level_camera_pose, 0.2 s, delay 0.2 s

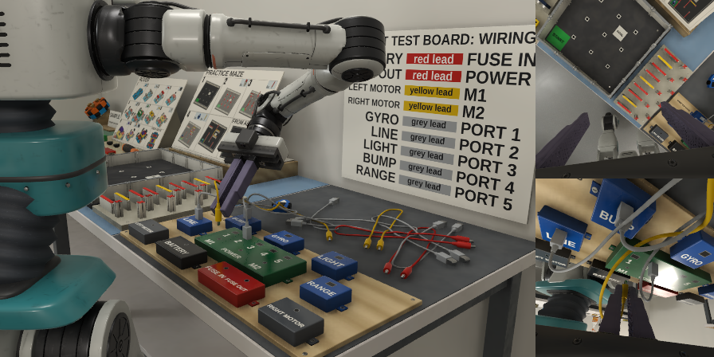R -85 276 859, -39 62 -68, 87 1 -49, 10. L -353 33 1165, 0 100 0, 100 0 -4, 128. Base. Camera 364, 0 25 97, 100 0 0
R479569465461562432587501451010 L412508541500600500600500496128 B500500500

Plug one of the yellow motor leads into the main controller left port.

R479573465462562431588501452000
